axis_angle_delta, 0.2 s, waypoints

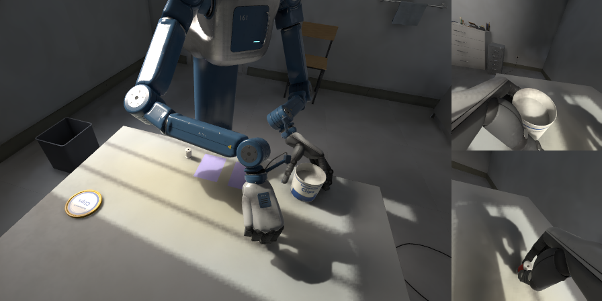R 853 -331 32, 0 0 -100, 97 -25 0, 2, tips 21 49 177, 22 82 179, 9 63 92, -14 59 82, -31 58 74. L 758 -65 53, 60 -46 -66, -61 -79 0, 135, tips 21 12 176, 30 -143 179, 5 -145 178, -18 -146 173, -40 -145 147. Camera 1119 -658 717, -64 40 -66, 48 88 6

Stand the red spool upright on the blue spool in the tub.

right position: 0.0 0.0 0.0; gripper: 0.0; thumb: 0.0 0.8 -0.2; index: 0.1 -0.9 -0.2; middle: 0.0 0.1 -0.1; ring: -0.1 0.2 -0.1; little: 0.0 0.0 0.0
left position: 0.2 -0.2 -0.1; gripper: 13.0; thumb: 0.0 -0.6 0.0; index: 0.0 -0.3 -0.1; middle: 0.0 0.4 0.0; ring: 0.0 0.4 0.0; little: 0.0 0.1 0.0
